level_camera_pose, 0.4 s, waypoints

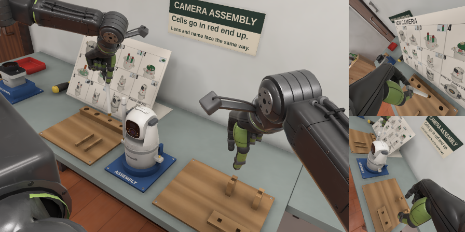R 150 371 432, 1 100 0, -3 0 100, 24, tips 15 20 125, 15 74 126, 6 44 74, -10 41 66, -21 39 59. L -192 417 828, 0 100 0, 59 0 -81, 1, tips 15 -36 124, 16 -59 125, 7 -45 64, -10 -41 57, -21 -40 52. Base. Camera 608, 4 55 83, 100 -7 0
R538593358501600500497500600024t500500500i500500500m500500500r500500500l500500500 L452604457500600500559500419001t500500500i500500500m500500500r500500500l500500500 B500500500

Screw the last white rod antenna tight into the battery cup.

R537593358501600500497500600025 L453603456500600500559500419000t501487496i502512496m500499498r499499499l500499499
